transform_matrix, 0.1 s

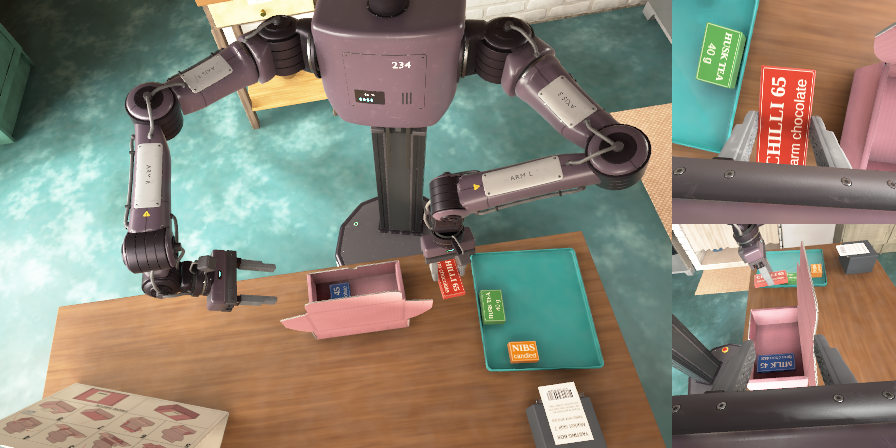R 540 -192 301, -23 82 -53, 96 27 0, 59. L 396 166 113, 27 9 -96, 33 -94 0, 52. Base. Camera 854 113 1207, -45 -19 -88, -16 98 -12
right matrix: -0.142 0.964 -0.226 0.540 0.511 0.267 0.817 -0.192 0.848 0.001 -0.531 0.301; gripper: 0.059
left matrix: 0.905 0.328 0.269 0.396 0.314 -0.945 0.095 0.166 0.285 -0.001 -0.958 0.113; gripper: 0.052
base: 0.000 0.000 0.000

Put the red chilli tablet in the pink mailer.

right matrix: -0.143 0.964 -0.226 0.541 0.511 0.267 0.817 -0.193 0.847 0.001 -0.531 0.301
left matrix: 0.913 0.303 0.272 0.410 0.292 -0.953 0.080 0.115 0.284 0.006 -0.959 0.114; gripper: 0.050
